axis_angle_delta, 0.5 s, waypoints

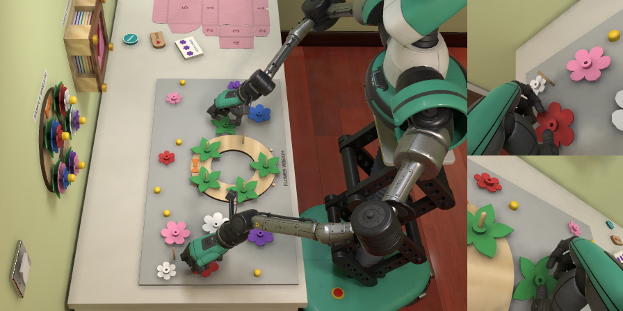R 492 -156 28, 1 0 -100, 94 -34 1, 15, tips 17 25 106, 17 68 107, 6 43 74, -10 40 66, -22 39 60. L 554 351 30, 0 0 -100, -99 -15 0, 16, tips 17 -26 106, 17 -69 108, 6 -44 74, -10 -40 67, -22 -39 59. Base. Camera 521 1194 1491, -3 -64 -77, -100 1 2

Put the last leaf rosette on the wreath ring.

right position: 0.0 0.0 -1.8; rotation: -0.33 0.63 0.70 0.7; gripper: 0.5; thumb: 0.0 0.5 0.0; index: 0.1 -1.0 0.1; middle: 0.0 0.0 0.0; ring: 0.0 0.0 0.0; little: 0.0 0.0 0.0
left position: 0.0 0.0 0.1; gripper: 1.6; thumb: 0.0 0.1 0.0; index: 0.0 0.0 0.0; middle: 0.0 0.0 0.0; ring: 0.0 0.0 0.0; little: 0.0 0.0 0.0
base: 0.0 0.0 0.0
